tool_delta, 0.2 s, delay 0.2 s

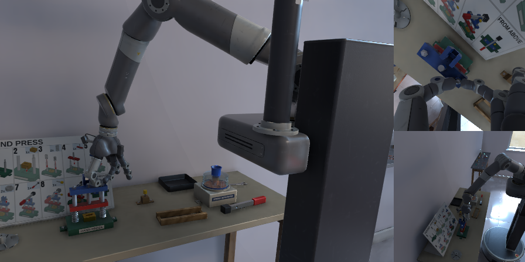R -305 411 1005, -11 99 -1, 39 5 92, 8, tips 0 -19 158, 30 118 163, 0 13 159, -30 113 167. Base. Camera 558, 1 20 98, 100 -5 0

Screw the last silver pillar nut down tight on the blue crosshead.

R500500501500500482507t500496500i500500500m500503500r500500500 B500500500
